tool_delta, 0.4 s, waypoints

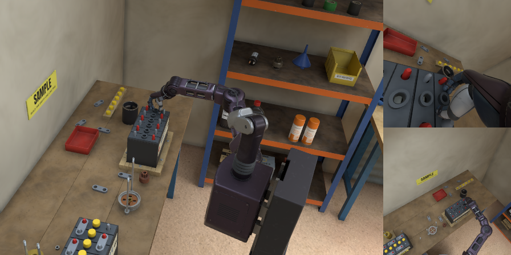R -33 1053 1529, 0 100 0, -72 0 69, 33, tips 12 16 104, 20 61 105, 5 62 105, -8 34 53, -18 33 48. Base. Camera 2011, 8 59 80, 99 -13 0

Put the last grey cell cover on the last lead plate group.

R500501501500500500476t502520495i499492498m499491497r500500499l500500500 B500500500
